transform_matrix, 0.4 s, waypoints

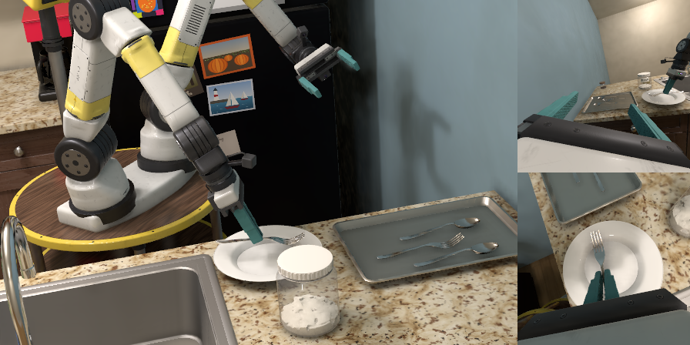R 574 -163 59, 32 22 -92, 56 -83 -1, 7. L 504 345 242, 80 -59 -7, -56 -71 -43, 110. Camera 1565 -1488 976, -53 73 -42, 83 55 -9
right matrix: 0.768 0.556 0.318 0.574 0.510 -0.831 0.220 -0.163 0.387 -0.007 -0.922 0.059; gripper: 0.007
left matrix: -0.204 -0.557 0.805 0.504 -0.387 -0.709 -0.589 0.345 0.899 -0.432 -0.071 0.242; gripper: 0.110

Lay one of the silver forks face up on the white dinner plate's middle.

right matrix: 0.768 0.555 0.320 0.575 0.510 -0.832 0.220 -0.161 0.388 -0.006 -0.922 0.035; gripper: 0.000
left matrix: -0.205 -0.557 0.805 0.505 -0.387 -0.709 -0.589 0.345 0.899 -0.433 -0.070 0.241
